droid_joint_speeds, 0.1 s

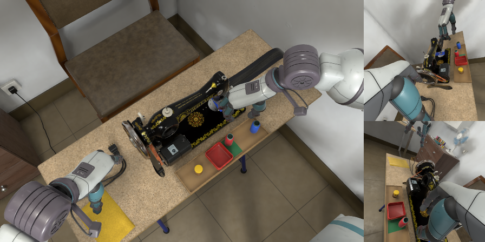R joints 88 83 -45 131 96 -65 -5, 553 -294 958, -1 -3 -100, 62 78 -3, 40, tips 21 28 153, 34 88 155, 9 88 154. L joints 115 61 -63 128 90 -72 13, 594 132 1027, -1 0 -100, -58 81 0, 83, tips 22 14 152, 22 -126 154, 8 -54 93. Torso joints 330. Base. Camera 324 61 1800, 35 -21 -91, -59 -81 -3

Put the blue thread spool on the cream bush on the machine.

[-0.40, 0.63, -0.23, 0.03, 0.10, 0.79, -0.19, 0.66, 0.000, 0.000, 0.000, 0.000, 0.000, 0.000, 0.000, 0.000, 0.000, 0.00, 0.00, 0.00, 0.00, 0.00, 0.00, 0.00, 0.30, 0.000, 0.000, 0.000, 0.000, 0.000, 0.000, 0.000, 0.000, 0.000, 0.000, 0.000, 0.000, 0.00]
